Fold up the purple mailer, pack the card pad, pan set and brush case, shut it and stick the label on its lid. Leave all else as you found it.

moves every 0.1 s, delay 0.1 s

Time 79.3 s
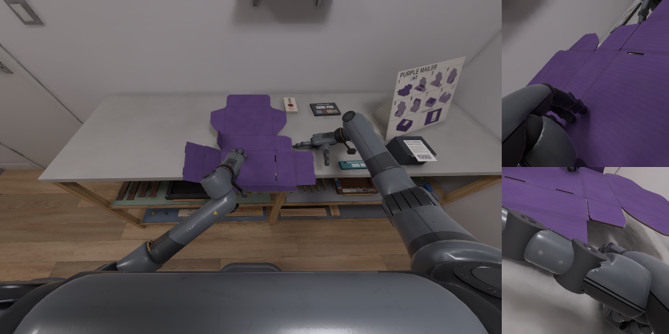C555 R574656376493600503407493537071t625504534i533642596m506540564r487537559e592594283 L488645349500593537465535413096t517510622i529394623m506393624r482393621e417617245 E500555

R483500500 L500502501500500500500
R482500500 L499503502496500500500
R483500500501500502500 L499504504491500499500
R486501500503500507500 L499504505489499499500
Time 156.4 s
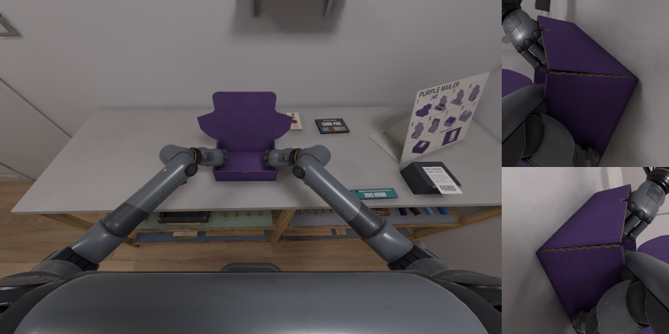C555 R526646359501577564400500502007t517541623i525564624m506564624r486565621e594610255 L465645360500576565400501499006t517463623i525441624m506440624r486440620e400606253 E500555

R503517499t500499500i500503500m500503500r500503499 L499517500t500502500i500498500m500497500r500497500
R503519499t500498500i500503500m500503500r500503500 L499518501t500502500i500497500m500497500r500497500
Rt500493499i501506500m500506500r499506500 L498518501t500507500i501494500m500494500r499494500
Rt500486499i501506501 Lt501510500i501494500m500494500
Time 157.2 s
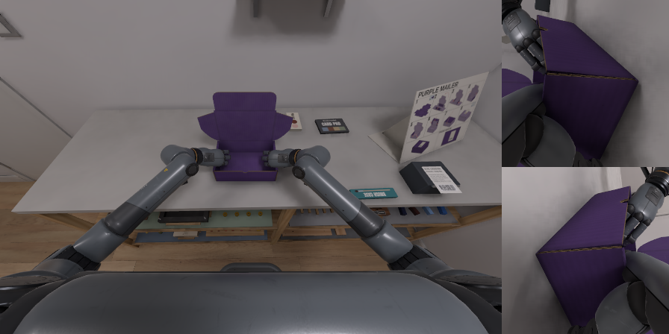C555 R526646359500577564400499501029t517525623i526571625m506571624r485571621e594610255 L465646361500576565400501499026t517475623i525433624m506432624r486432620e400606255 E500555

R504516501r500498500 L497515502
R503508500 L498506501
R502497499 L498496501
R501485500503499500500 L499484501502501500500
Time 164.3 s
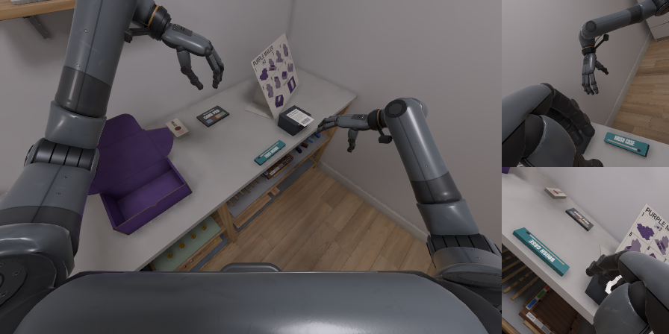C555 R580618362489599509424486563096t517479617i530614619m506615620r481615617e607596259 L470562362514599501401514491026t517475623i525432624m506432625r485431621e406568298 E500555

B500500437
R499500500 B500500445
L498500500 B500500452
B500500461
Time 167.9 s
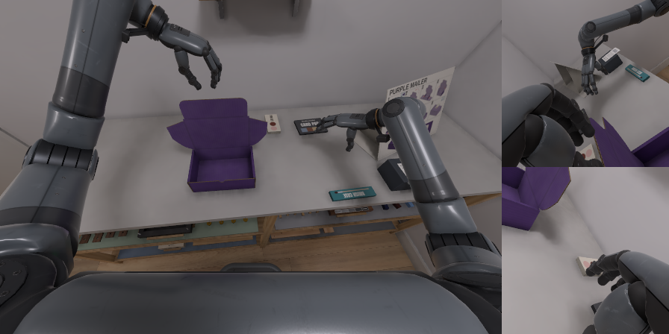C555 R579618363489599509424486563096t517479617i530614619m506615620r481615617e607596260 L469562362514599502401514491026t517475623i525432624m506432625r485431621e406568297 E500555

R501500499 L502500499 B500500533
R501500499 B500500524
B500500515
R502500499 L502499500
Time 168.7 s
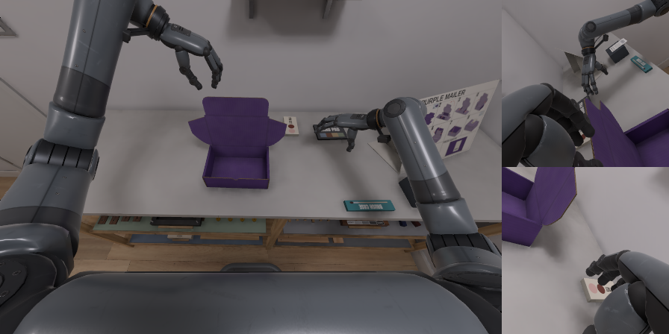C555 R579618363489599509424486563096t517479617i530614619m506615620r481615617e607596260 L469562362514599502401514491026t517475623i525432624m506432625r485431621e406568298 E500555

hold
R507499517499509500500
R515500534498518499500
R519510544498522499500
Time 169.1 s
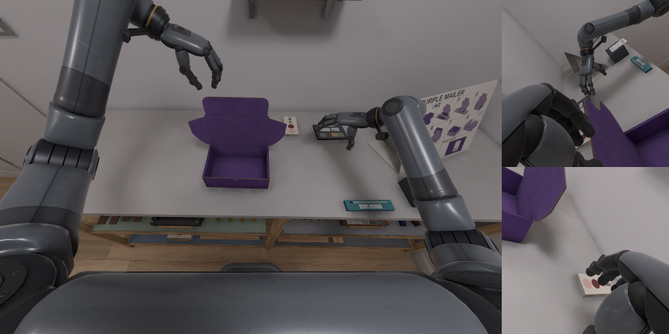C555 R582618368490599509430487570096t517479617i530614619m506615620r481615617e607596262 L469562362514599502401514491026t517475623i525432624m506432625r485431621e406569298 E500555

R520521547498524499500
R520521549499525499500
R521514550499525499500
R522506550499525499500
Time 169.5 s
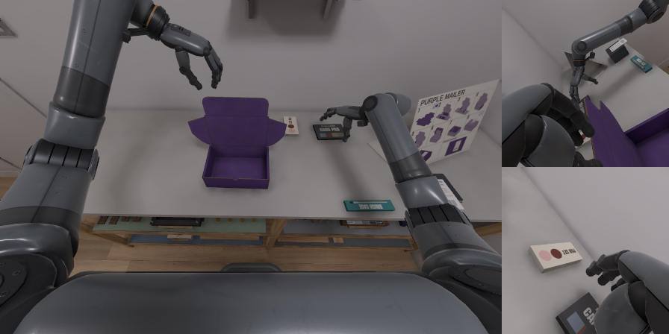C555 R590625388494600508459491591096t517479617i530614619m506615620r481615617e601594274 L469562362514599502401514491026t517475623i525432624m506432625r485431621e406568298 E500555

R521503548499525499500
R516513540499521500500
R512523529499515500500
R507518515500508499500
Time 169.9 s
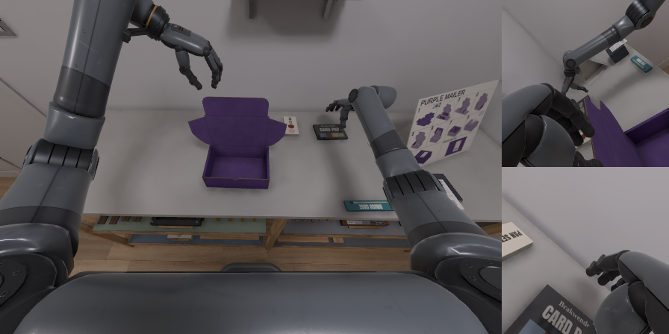C555 R598630406496600506490494599096t517479617i530614619m506615620r481615617e591586290 L469562362514599502401514491026t517475623i525432624m506432625r485431621e406568297 E500555

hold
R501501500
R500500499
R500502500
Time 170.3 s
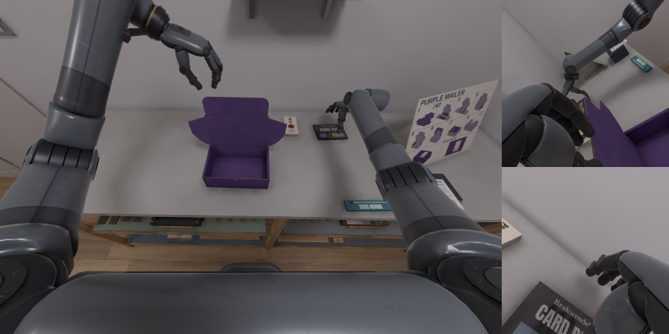C555 R600633409497600506494493600096t517479617i530614619m506615620r481615617e587584294 L469562362514599502401514491026t517475623i525432624m506432625r485431621e406568298 E500555

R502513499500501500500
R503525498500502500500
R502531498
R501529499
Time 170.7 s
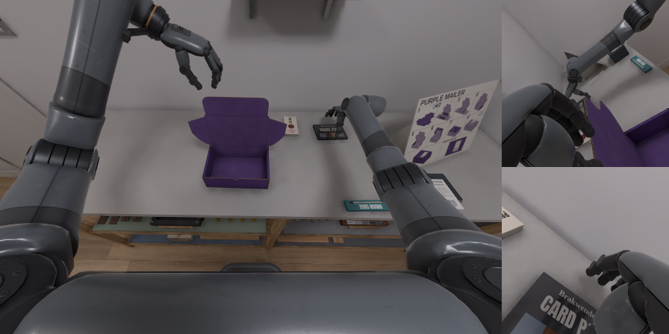C555 R601641408497600506496494600096t517479617i530614619m506615620r481615617e585585294 L469562362514599502401514491026t517475623i525432624m506432625r485431621e406568298 E500555

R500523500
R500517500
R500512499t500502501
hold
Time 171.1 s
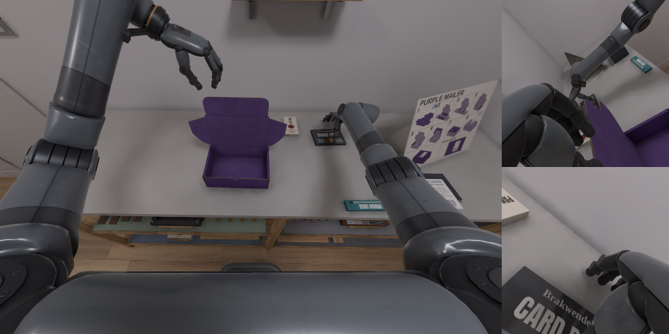C555 R601647409497600506496494600096t516477616i530614619m506615620r481614617e582583298 L469562362514599502401514491026t517475623i525432624m506432625r485431621e407569298 E500555

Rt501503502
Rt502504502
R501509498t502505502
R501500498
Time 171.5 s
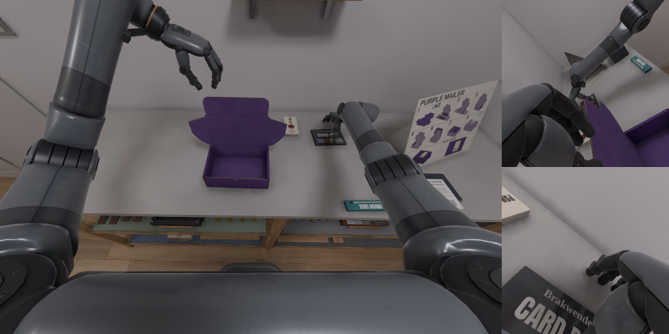C555 R601647408497600505496495600096t516477617i530614619m506615620r481614617e581582299 L469562362514599502401514491026t517475623i525432624m506432625r485431621e407569298 E500555

R501491499t502505502
R501482500
R500478498t500501500
R494486489t499498499
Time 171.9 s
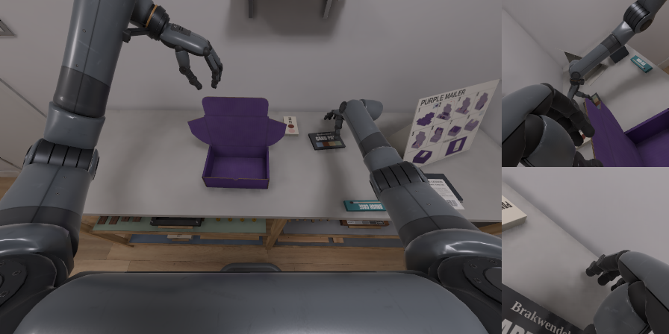C555 R600641407497600506496494600096t518482618i530614619m506615620r481614617e585586294 L469562362514599501401514491026t517475623i525432624m506432625r485431621e406568297 E500555

R489497481
R489506478
R490509481
R494515488
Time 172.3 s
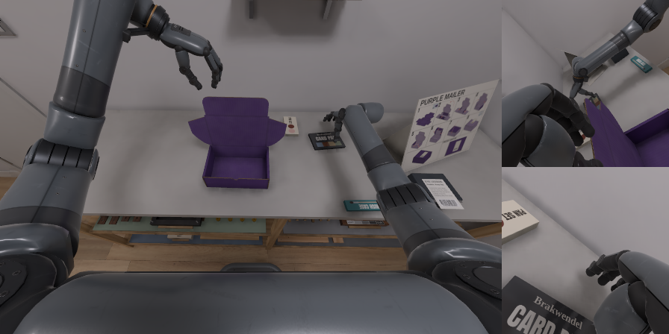C555 R597641400497600507496493600096t517480617i530614619m506615620r481614617e589593286 L469562362514599502401514491026t517475623i525432624m506432625r485431621e406568298 E500555

R497520496
R499519500
R500514501500501500500
R501513499
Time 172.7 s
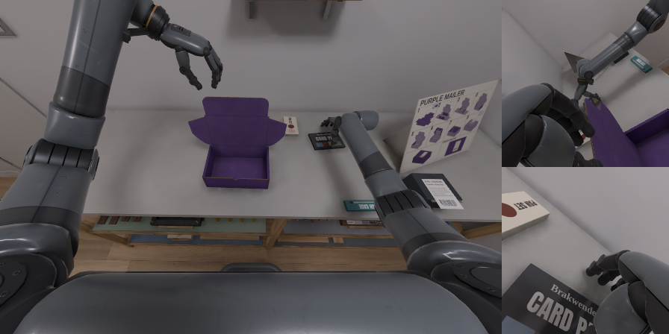C555 R596647399497600507496493600096t516478617i530614619m506615620r481614617e589596283 L469562362514599502401514491026t517475623i525432624m506432625r485431621e407569298 E500555

Rt501502501
hold
hold
R501501499t502503502
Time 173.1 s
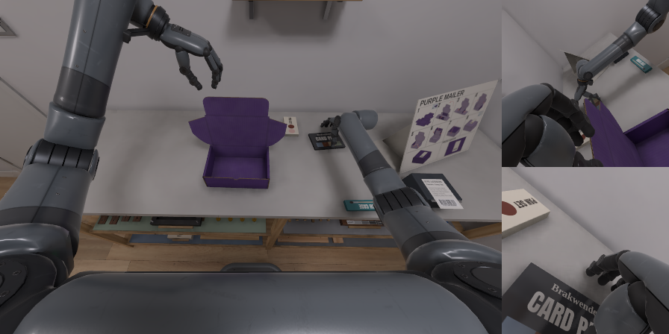C555 R596647399498600505497495600096t516478617i530614619m506615620r481614617e588596285 L469562362514599502401514491026t517475623i525432624m506432625r485431621e407569298 E500555

R501491499
R501482500
R499477498502499500500t501500500
R493486488501496500500t500499499
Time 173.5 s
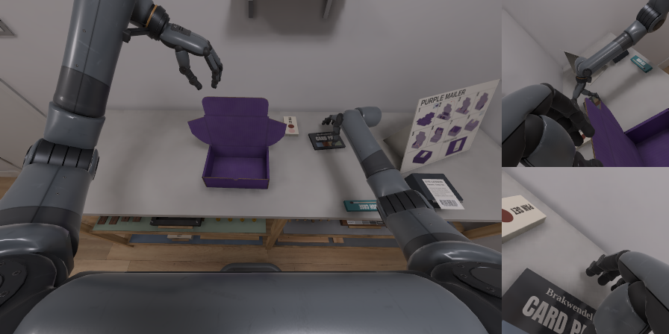C555 R595641398497600506496494600096t518480618i530614619m506615620r481614617e590596282 L469562362514599501401514491026t517475623i525432624m506432625r485431621e406568297 E500555

R488501480500493500500
R492515485500495500500t499499499
R498523494500498501500
R500523499
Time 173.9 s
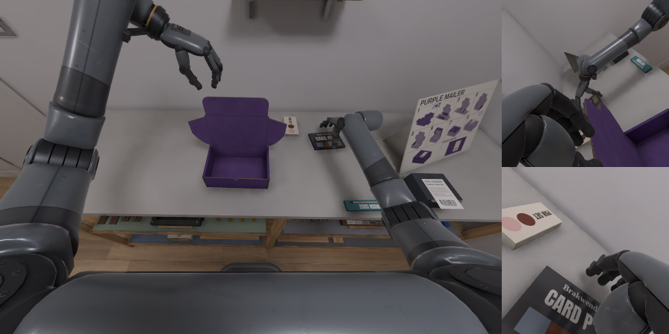C555 R592646392497600506490493599096t517480617i530614619m506615620r481614617e591600277 L469562362514599502401514491026t517475623i525432624m506432625r485431621e406568298 E500555

R500516501
R499508501
hold
hold
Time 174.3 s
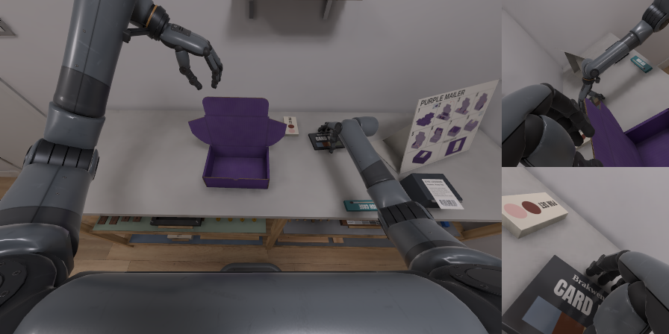C555 R592650393496600506490494599096t516479617i530614619m506615620r481614617e591600277 L469562362514599502401514491026t517475623i525432624m506432625r485431621e406568298 E500555

hold
R500500499t501501501
R500498499
hold
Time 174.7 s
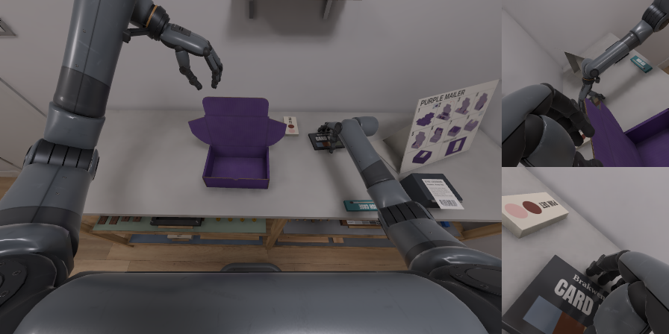C555 R592649392496600506490494599096t517479617i530614619m506615620r481614617e591600277 L469562362514599502401514491026t517475623i525432624m506432625r485431621e406568298 E500555

R500499500
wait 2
Ri499494504m500491505r501492504
Ri498485505m500484503r501485504
Ri498485505m500484503r501485504
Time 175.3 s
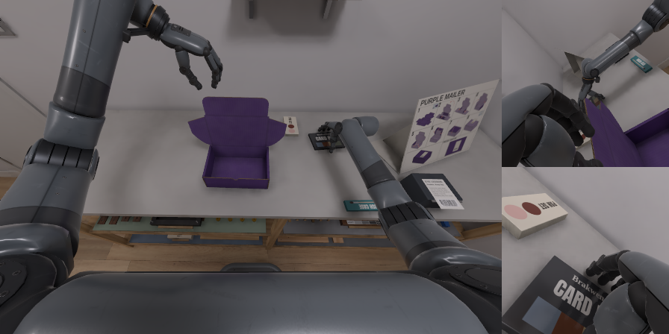C555 R592649392496600506490494599096t517480618i530612621m506612623r482611619e591600277 L469562362514599502401514491026t517475623i525432624m506432625r485431621e406568298 E500555

Ri499487504m500484502r501484503
Ri498484502m500484500r501484502
Ri498484502m500484500r501484501
Rt499501500i498484502m500484499r501484500
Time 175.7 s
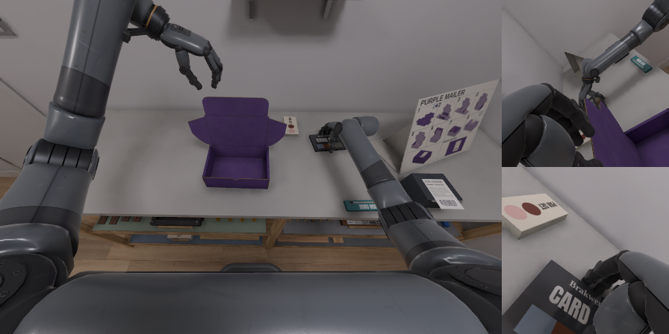C555 R592649392496600506490493599096t518478617i528597626m506596625r483595622e591600277 L469562362514599502401514491026t517475623i525432624m506432625r485431621e406568298 E500555

Ri498484500m500485498r501484500
Rm500485498r501485499
Ri499486500m500485498r501485499
Rt496505502r501485499
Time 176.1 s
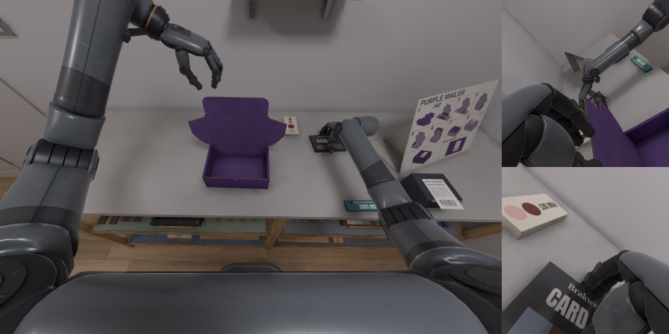C555 R592649392496600506490493599096t520474616i527590626m506590624r484589623e591600277 L469562362514599502401514491026t517475623i525432624m506432625r485431621e406568298 E500555

hold
R500499500
R500495500
R500490500
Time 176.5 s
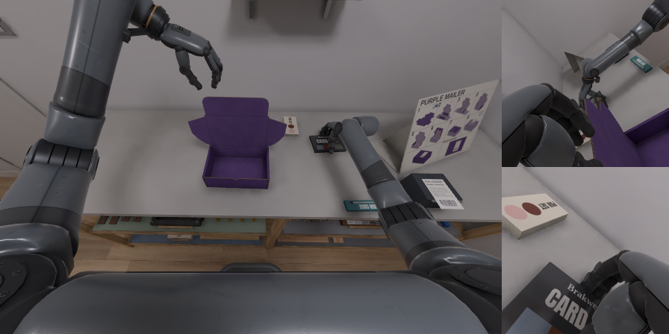C555 R592649392496600506490494599096t521473615i527589626m506588624r484587622e591600277 L469562362514599502401514491026t517475623i525432624m506432625r485431621e406568298 E500555

R500480500
R497472497
R488470486500501500500
R477474473499502501500
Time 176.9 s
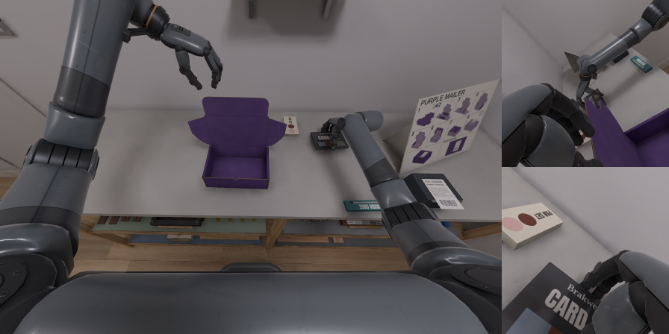C555 R592641392496600506490493599096t521473615i527589626m506588624r484587622e592599276 L469562362514599502401514491026t517475623i525432624m506432625r485431621e406568297 E500555

R468481464499502501500
R465488460499503501500
R463493459499503502500
R462495460499503502500e497514471
